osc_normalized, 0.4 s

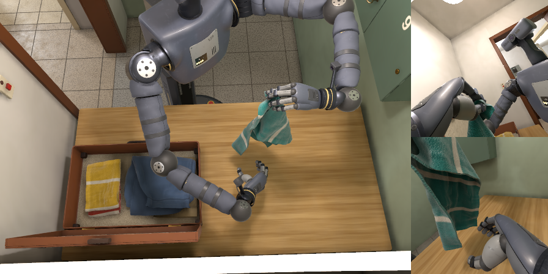R 504 -107 192, -71 28 -65, 37 93 0, 60, tips 15 9 124, 21 84 125, 4 84 125, -13 84 122, -27 86 109. L 432 1 547, -64 -56 -52, 22 51 -83, 0, tips 16 -41 125, 22 -54 127, 7 -52 126, -12 -47 122, -27 -49 109. Base. Camera 662 -431 1402, -28 21 -94, 65 76 -2

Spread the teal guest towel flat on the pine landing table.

[-0.004, 0.024, -0.008, 0.003, 0.005, 0.104, -0.25, 0.000, 0.000, 0.000, 0.000, 0.000, 0.000, 0.000, 0.000, 0.000, 0.000, 0.000, 0.000, 0.000, 0.000, 0.000, -0.027, -0.010, 0.000, -0.001, 0.002, -0.052, 1.00, 0.000, 0.000, 0.000, 0.000, 0.000, 0.000, 0.000, 0.000, 0.000, 0.000, 0.000, 0.000, 0.000, 0.000, 0.000, 0.000, 0.000, 0.000]
